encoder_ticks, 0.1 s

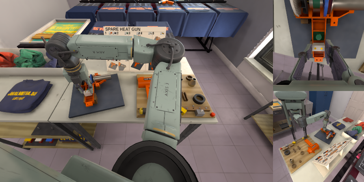R joints -1 105 -82 109 -77 91 77, 484 401 109, 6 6 -100, 57 -82 -1, 36. Torso joints 610. Base. Head 20 50. Camera 228 26 535, 60 22 -77, 34 -94 0
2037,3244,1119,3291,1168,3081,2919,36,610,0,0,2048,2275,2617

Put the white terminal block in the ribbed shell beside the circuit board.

2037,3240,1111,3295,1161,3075,2921,32,610,0,0,2048,2276,2617
